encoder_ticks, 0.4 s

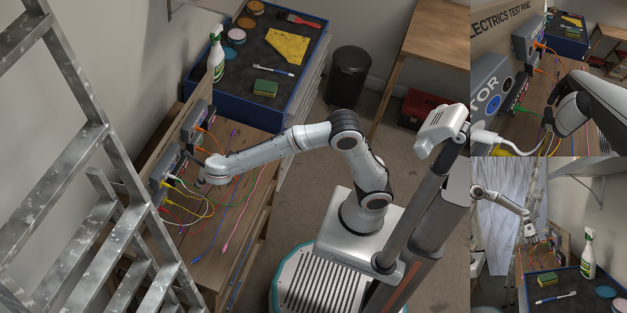R joints -26 22 101 -59 73 130, 651 130 114, 39 12 -91, -9 -98 -17, 0, tips 24 54 155, 26 84 157, 9 61 105, -14 57 93, -31 55 85. Torso joints 517. Base. Camera 176 1174 1737, 20 -58 -79, -92 -38 5
1757,2300,3197,1376,2876,3528,0,24,54,155,26,84,157,9,61,105,-14,57,93,-31,55,85,517,0,0,2048

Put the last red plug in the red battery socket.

1784,2182,3253,1359,3081,3549,0,24,59,155,26,76,157,9,62,106,-14,58,94,-30,55,85,517,0,0,2048
